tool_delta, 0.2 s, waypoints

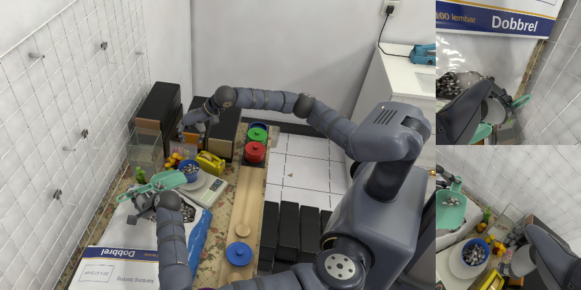R -73 855 971, -5 100 -2, -99 -5 15, 44, tips 15 17 124, 24 76 125, 6 77 125, -9 40 66, -21 39 60. L -246 899 741, -63 10 77, -3 -99 10, 0, tips 20 -40 124, 22 -53 126, 5 -52 125, -12 -50 120, -27 -51 109. Base. Camera 1044, 2 67 74, 100 -3 0

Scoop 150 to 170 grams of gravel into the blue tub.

R500500500500500500501t500499500i500499500m500500500r500501500l500500499 L500500500500500500500t502472487i498520490m500510494r501504498l500501500 B500500500
